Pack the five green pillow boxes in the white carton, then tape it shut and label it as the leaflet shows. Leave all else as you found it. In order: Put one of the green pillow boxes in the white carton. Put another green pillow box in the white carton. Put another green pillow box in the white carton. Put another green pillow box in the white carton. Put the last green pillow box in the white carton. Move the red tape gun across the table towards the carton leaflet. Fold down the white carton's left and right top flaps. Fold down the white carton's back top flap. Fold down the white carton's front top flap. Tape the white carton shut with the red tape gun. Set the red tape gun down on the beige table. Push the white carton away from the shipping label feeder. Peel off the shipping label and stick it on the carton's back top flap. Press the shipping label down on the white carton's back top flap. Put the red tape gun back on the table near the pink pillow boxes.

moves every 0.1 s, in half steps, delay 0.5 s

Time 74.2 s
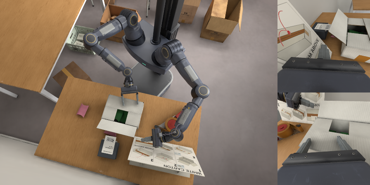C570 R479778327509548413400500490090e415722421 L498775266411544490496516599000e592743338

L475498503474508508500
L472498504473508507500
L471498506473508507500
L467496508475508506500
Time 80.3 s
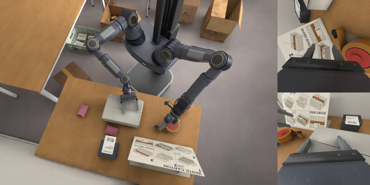C570 R481778314518537409402500481090e416732419 L536777286447563443564573521058e603685362

L555504545475548460500
L555504552479550462500
L551504559484550465500
L555506563487548464500
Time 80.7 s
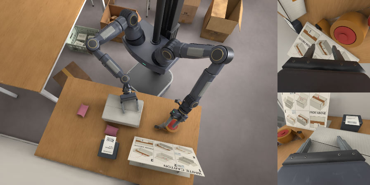C570 R481778314518537409402500481090e416732419 L548778291448565445584550480058e601678367

L555506568490548466500
L549508566492546470500
L526524541497530482500
L505540515500514493500
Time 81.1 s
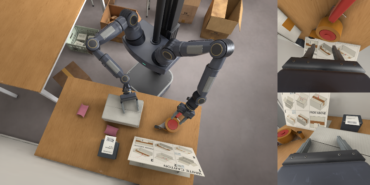C570 R481778314518537409402500481090e416732419 L560779301448571453579520443058e599672372

L497532501
hold
hold
hold
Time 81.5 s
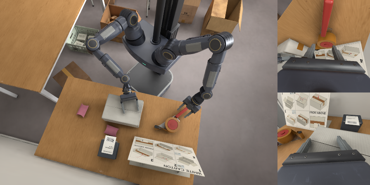C570 R481778314518537409402500481090e416732419 L570782313451579464560501420058e597668376

L494516499498498499500
L490536497498496499500
L489550496500496500500
L487552495500496500500
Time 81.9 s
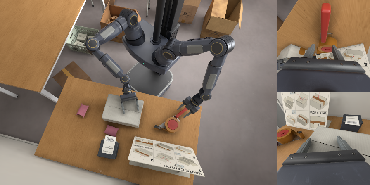C570 R481778314518537409402500481090e416732419 L570786313451580465559500419058e599672374

L489548496500496500500
L490538497500496500460
L493530496500498500460
L493526496500500500460
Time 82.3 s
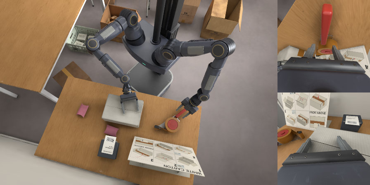C570 R481778314518537409402500481090e416732419 L568792312452580464560500420058e604677371

L496514500500500500460
L499504502498500499462
hold
L501498503500500500500
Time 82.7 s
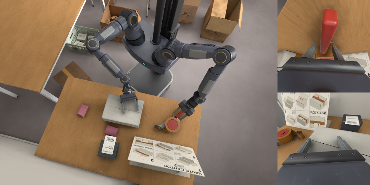C570 R481778314518537409402500481090e416732419 L566802311453580463562500422052e609686368

hold
hold
R501510514502496501500 L501472503
R502508524502494501500 L499444502
